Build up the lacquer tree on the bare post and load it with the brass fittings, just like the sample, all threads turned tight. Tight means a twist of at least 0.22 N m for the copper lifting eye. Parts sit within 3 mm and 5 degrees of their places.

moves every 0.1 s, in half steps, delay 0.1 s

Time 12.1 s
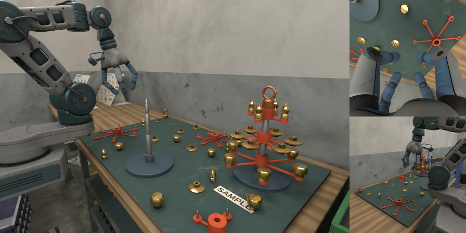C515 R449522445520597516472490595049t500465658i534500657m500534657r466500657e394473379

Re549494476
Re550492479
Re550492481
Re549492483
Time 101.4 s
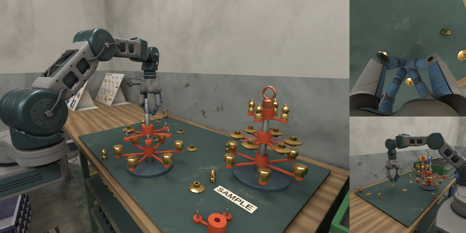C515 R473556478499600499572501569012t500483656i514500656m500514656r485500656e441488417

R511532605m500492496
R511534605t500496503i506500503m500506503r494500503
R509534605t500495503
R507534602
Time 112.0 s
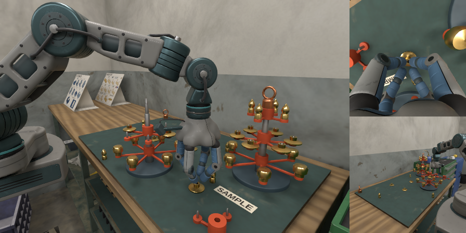C515 R516570362500600500551500586015t500483657i517500658m500517657r483500658e447483356

hold
hold
R500508500
R500516500
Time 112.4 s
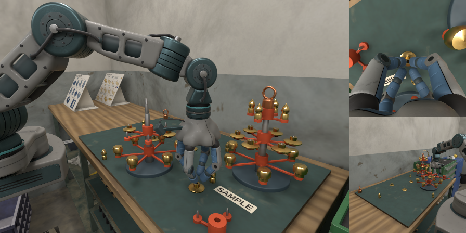C515 R516570362500600500552500586015t500483657i517500658m500517657r483500658e447483356

R500522502
R500522502
R500518500
R500512500
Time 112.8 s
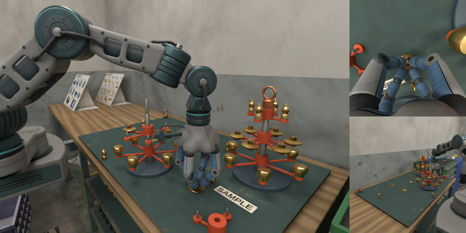C515 R516574362500600500552500586015t500483657i517500658m500517657r483500658e448484356

R498508500
hold
R500502500
Rm500495500r505500500
hold
Ri498500500m500499500r501500500
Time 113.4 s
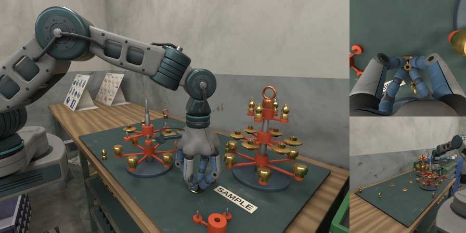C515 R516575362500600500552500586015t500483657i518500658m500516658r484500658e448485356

Rt500504498i493500497m500496497r504500497
Rt500507496i488500494m500491494r509500494
Rt500508496i487500493m500488493r512500493
hold
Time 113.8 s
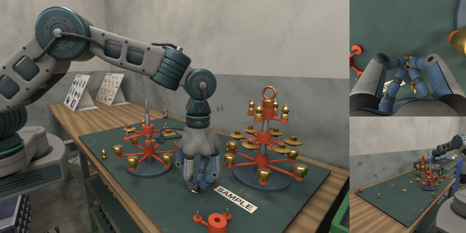C515 R516576362500600500552500586012t500484656i516500657m500515657r485500657e448485356

hold
R500486500
R498470501
R491450504e480482499
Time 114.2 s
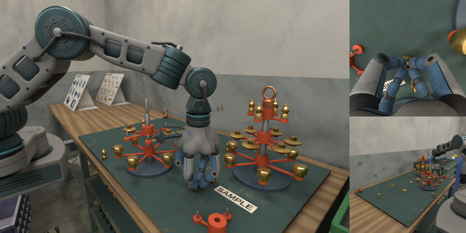C515 R515573362500600500552500586012t500484656i516500657m500515657r485500657e447484356

R480436508e467478499
R460426513
R444420520498500501500
R437416524
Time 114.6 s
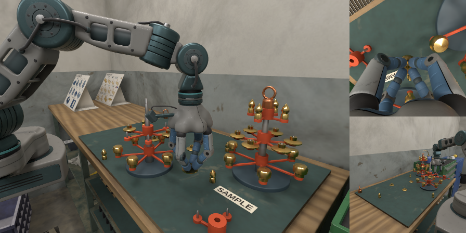C515 R509560364500600500552500585012t500484656i516500657m500515657r485500657e441479356

R434416528
R433422532
R433432534
R435452532
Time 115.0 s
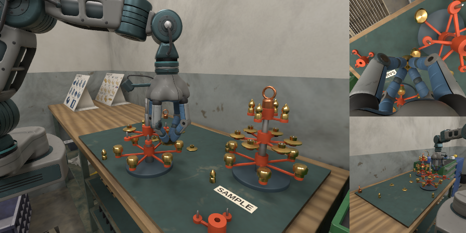C515 R495543370501600499552501586012t500484656i516500657m500515657r485500657e427469356

R438470529502500500500
R450484521
R466492515
R484498509
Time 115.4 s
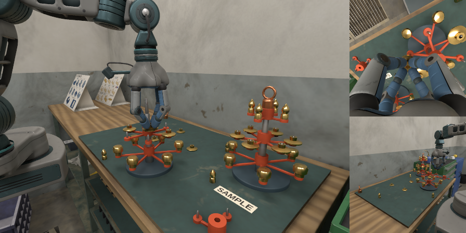C515 R483537376501600499552500586012t500484656i516500657m500515657r485500657e415465356

hold
R500498500
hold
hold
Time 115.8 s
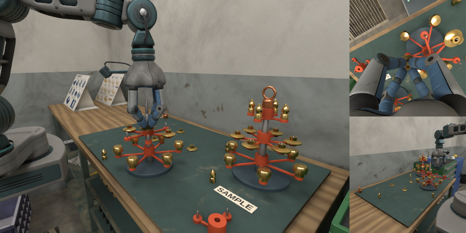C515 R482537376500600500552500586012t500484656i516500657m500515657r485500657e413464356

hold
R500510500
R500518500
R500522500502500500500
R500520500
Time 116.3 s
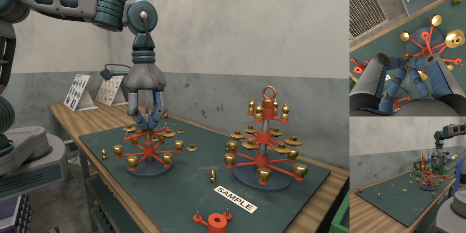C515 R482539376500600500552500586012t500484656i516500657m500515657r485500657e413464356

R500522500
R500522500
R500520500
R500516500
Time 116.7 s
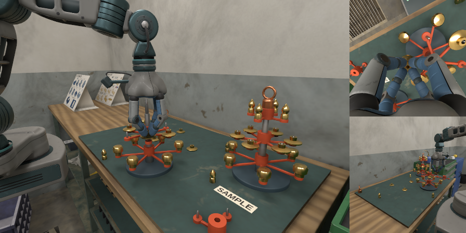C515 R482543376500600500552500586012t500484656i516500657m500515657r485500657e414465356

R501510502
R501504502i488499494m501490495r511499495
R500502500i488499494m501490495r511499495
Ri488499494m501490495r511499495
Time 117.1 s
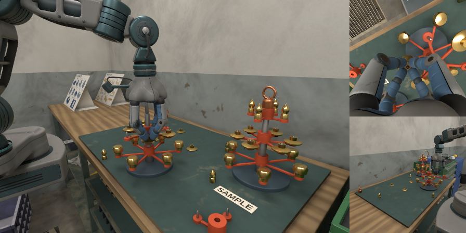C515 R482546377500600500552500586012t500484656i516500657m500515657r485500657e415465356

Ri488499494m501490495r511499494
Ri488499494m501490495r511499494
Rt500505498i491499496m501492496r508499496
Rt500502500i497500499m500497499r503500499
Rt500499500i501500500m500501500r499500500
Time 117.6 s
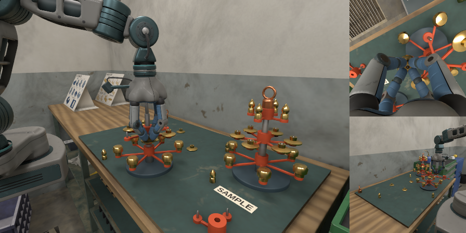C515 R482546376500600500552500586012t500484656i516500657m500515657r485500657e415465356

Rt500497500i503500500m500503500r497500500
Rt500495499i505500499m500505499r495500499
Rr496500500
Rt500498500i503500500m500504500r496500500
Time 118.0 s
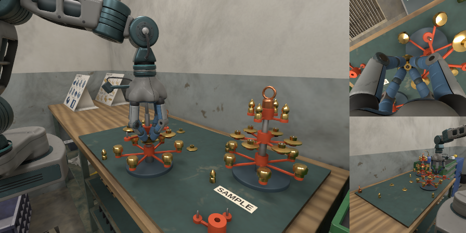C515 R482546376500600500552500586018t500481657i519500657m500518657r482500657e415465356

Rt500499501i502500501m500503501
R500496500t500499501r498500500
R502480500
R506462501t500504500i495500500m500496500r504500500
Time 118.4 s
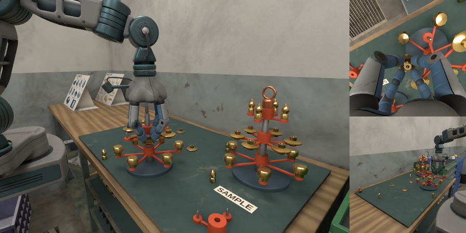C515 R482546376500600500552500586025t500478657i522500657m500522657r478500657e415465356

R524452503e516506502
R545456508t500504500m500496500e537516509
R573476513t500502499i495500498m500496498r504500498
R594500522t500499500i499500500m500501500r499500500
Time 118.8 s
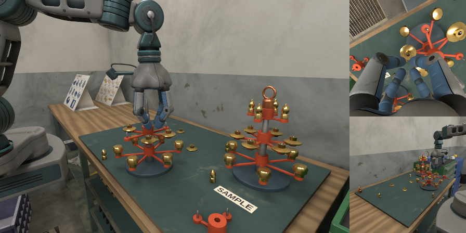C515 R487537377500600501552499586018t500482657i518500658m500519657r481500657e418466356

R598522537t500502499i495500498m500496498r504500498
R588534553500500498500t500505498i492500496m500492497r508500497
R568542571t500508497i489500495m500489495r511500495
R548548585i492500496
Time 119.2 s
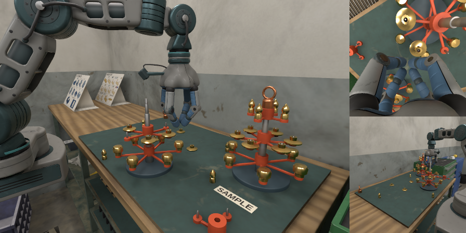C515 R508541386500600501552499586008t500485656i512500655m500513655r487500655e441474366

R532552594t500496502i507500503m500505503r494500503
R523554598e539536554
R517556596t500496502m500505503e536536556
R515558594500500500500
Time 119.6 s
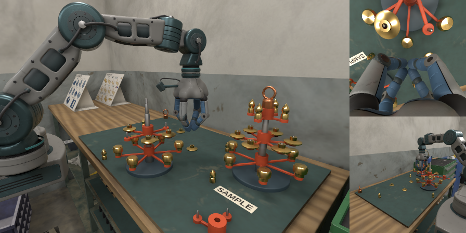C515 R514550404500600500552500586012t500484656i514500656m500515656r485500656e449479375

R513560585
R511562570
R507556543
R502548519
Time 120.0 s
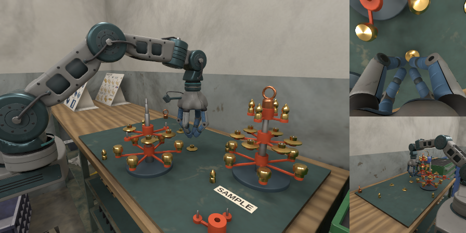C515 R517565423500600500552500586015t500483657i517500657m500517657r483500657e457487388

R501528506
R500508502
R500500500500498500500
hold
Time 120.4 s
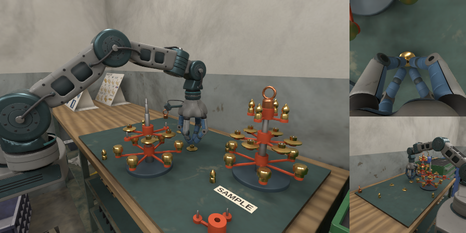C515 R518570425500600500552500586015t500483657i517500657m500517657r483500657e457489388

R500500500500500500500
hold
R498506500
R500514498
R500520498
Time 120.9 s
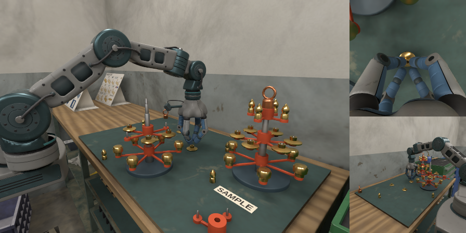C515 R518570424500600500551500586015t500483657i517500657m500517657r483500657e457489388

R500522498
R500518500
R500512500
R500506500
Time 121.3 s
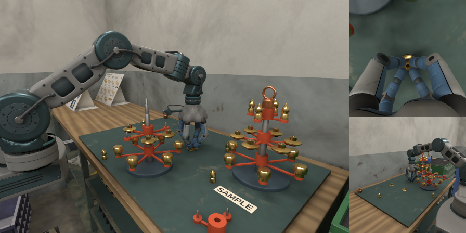C515 R518575424500600500551500586015t500483657i517500657m500517657r483500657e458490389

hold
hold
Rt500505500i496500500m500495500r504500500
hold
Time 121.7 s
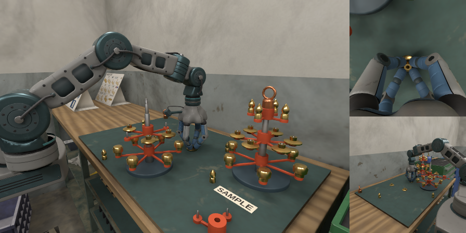C515 R518575424500600500551500586016t500483657i518500657m500517658r483500657e458490389

Rt500501500i499500500m500499500r501500500
Rt500503497i495500497m500494496r504500497
Rt500506496i491500495m500490494r509500495
Rt500508496i488500494m500487493r512500494
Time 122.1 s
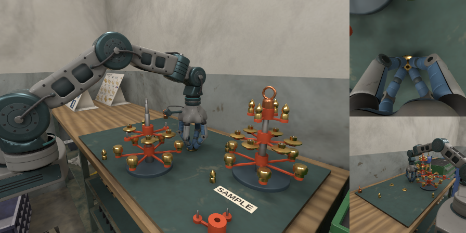C515 R518575424500600500551500586013t500484658i516500658m500516658r483500658e458490389

hold
Rr510500495
hold
hold
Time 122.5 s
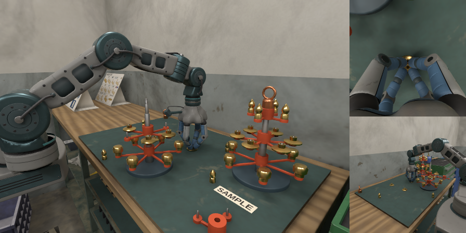C515 R518575424500600500551500586011t500485657i515500657m500515657r485500657e458490389

R500492500
R498480500e497498497
R492464498e489488493
R481450496e480478489
R464436496e465466484
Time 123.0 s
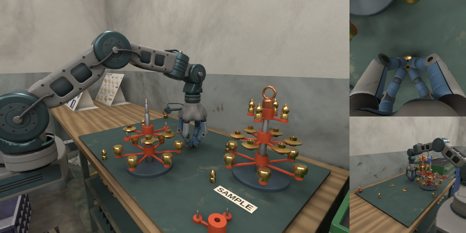C515 R517570424500600500551500586011t500485657i515500657m500515657r485500657e455488387

R446428492498502500500
R435422487
R430420484
R424424481500500500500
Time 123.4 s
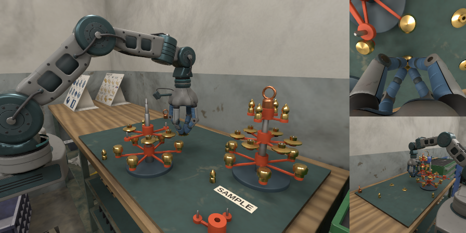C515 R505554422501600500552500585011t500485657i515500657m500515657r485500657e443477382

R419428477
R418440473
R420452471
R432468474
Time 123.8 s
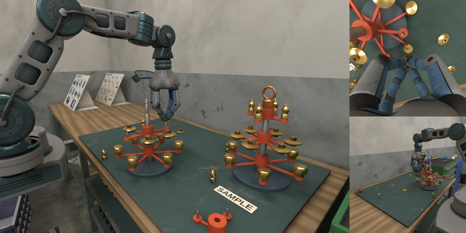C515 R490542417502600500552499585011t500485657i515500657m500515657r485500657e431470375

R443480479501500504500
R460490485
R478494491
R491496496
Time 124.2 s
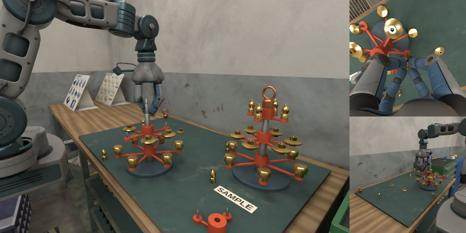C515 R477536412500600501552499585011t500485657i515500657m500515657r485500657e420465368

hold
R500500500
hold
R500502500
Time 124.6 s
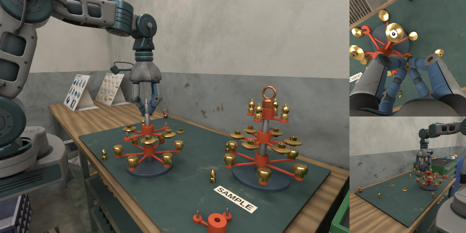C515 R477536412500600500552500585011t500485657i515500657m500515657r485500657e420465368

R500508500
R500516500
R500522500
R500522498e500508502
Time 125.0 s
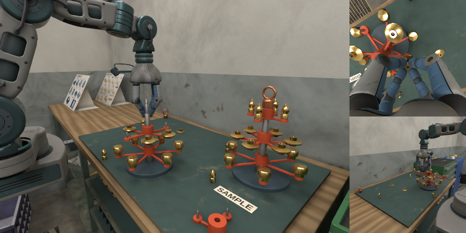C515 R477539412500600500552500585011t500485657i515500657m500515657r485500657e420465368

R500522498e501512504
R498522500
R500522502
R500520502
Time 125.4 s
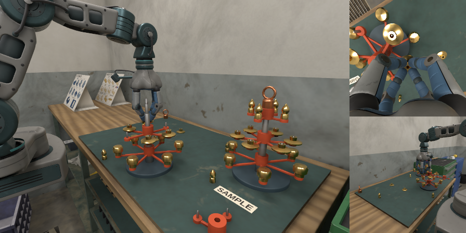C515 R477544412500600500552500585011t500485657i515500657m500515657r485500657e420467368

R498512500
R500506500
hold
hold
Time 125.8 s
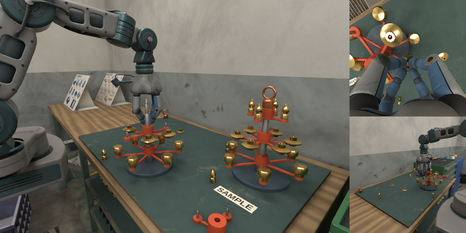C515 R476546412500600500552500585011t500485657i515500657m500515657r485500657e420467369

hold
Rt500505498i492500496m500491496r508500497
Rt500502499i497500499m500497499r503500499
Rt500499500i501500500m500501500r499500500
Rt500497500i503500500m500503500r497500500
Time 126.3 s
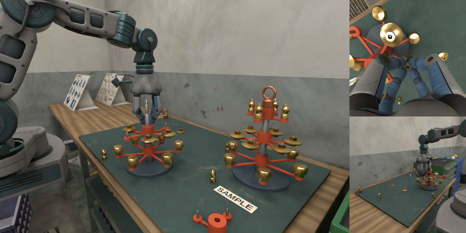C515 R477546412500600500552500585012t500485657i515500657m500516657r484500657e420467369

Rt500495500i505500500m500505500r495500500
hold
Rm500503500r497500500
hold
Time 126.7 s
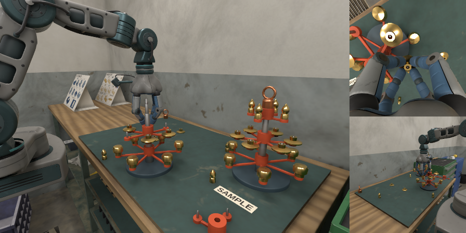C515 R477546412500600500552500585021t500480657i520500657m500520658r480500657e420467369

Rt500499500
R500490502
R503482507500502500500
R514478530500510500500m500501500
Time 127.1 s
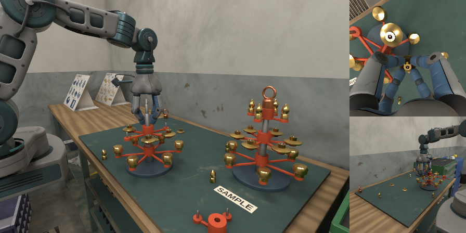C515 R477545412500600500552500585023t500479657i521500657m500521657r479500657e420467369

R524482555500518500500t500504500i497500500m500497500r503500500
R537492578500522500500t500502499i495500498m500495498r504500498
R542500592502526500500t500503500i497500500m500497500r503500500
R547508599502528500500t500502500i497500499m500497499r503500499
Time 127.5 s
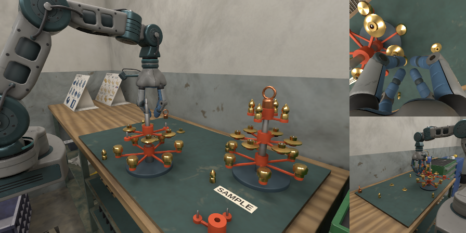C515 R483542425500600501563500577018t500481657i518500657m500518657r482500656e431470379

R547514599502530500500t500501501i500500501m500500501r501500501
R546526595500532500500t500502499i497500499m500496499r503500499
R545540590500534498500t500499500i501500500m500501500r498500501e556544579
R544552586500534498500t500500501i501500501m500501501r499500501e550550575
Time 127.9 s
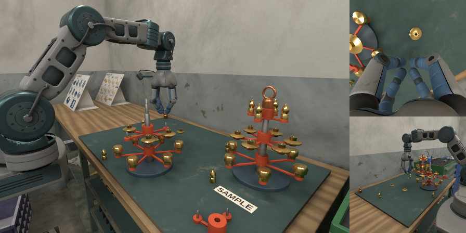C515 R491545444499600501578500563015t500483657i517500657m500517657r483500657e442476391

R543560580500534498500t500499501m500502501
R542566577500532498500
R540566575500528498500
R536562566500526498500
